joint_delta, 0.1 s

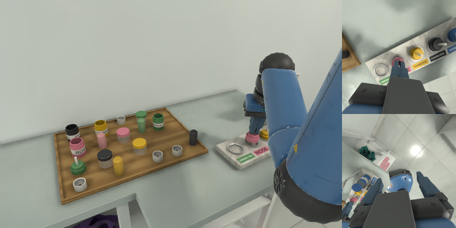R joints 0 38 77 0 -115 10, 637 -213 205, 0 0 -100, -17 -99 0, 94. L joints -6 3 106 -1 -95 3, 500 175 80, 25 -1 -97, -4 -100 0, 4. Torso joints 764. Base. Camera -103 397 475, 86 6 -51, 8 -100 1

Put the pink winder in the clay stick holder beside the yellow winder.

L501499497500504500496
